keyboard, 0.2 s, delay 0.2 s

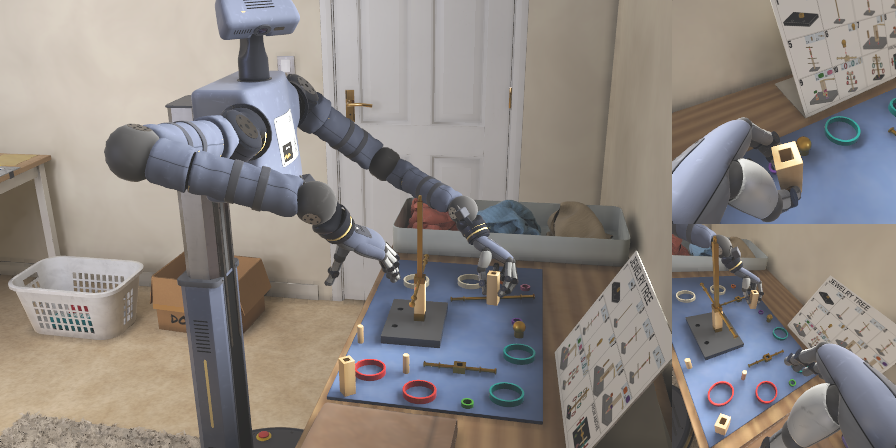R 22 579 1272, -11 95 28, 94 0 35, 96, tips 15 -12 123, 21 106 124, 4 106 125, -13 107 122, -28 104 102. L 356 797 1628, -18 87 -46, -93 0 37, 22, tips 15 -27 124, 24 -63 126, 6 -65 125, -10 -41 57, -21 -41 52. Base. Camera 892, -1 35 94, 100 4 0

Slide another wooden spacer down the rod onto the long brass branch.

L> a20 r43 s1 q1 x15
